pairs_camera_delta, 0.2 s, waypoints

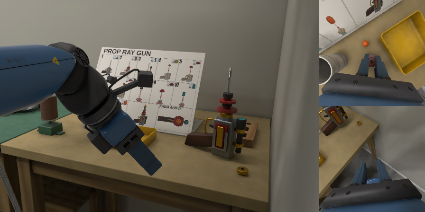R -22 100 528, 53 70 48, 44 26 -86, 31. L -183 70 944, 28 87 40, 44 25 -86, 20. Base. Camera 356, 2 -96 -27

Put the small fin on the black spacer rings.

R: position x=+0 y=+0 z=+0 | L: position x=+7 y=-23 z=-10 rotation rx=-0.1 ry=+2.6 rz=+0.7 grip=-20 | base forward=+0 left=+0 turn_left=+0.0
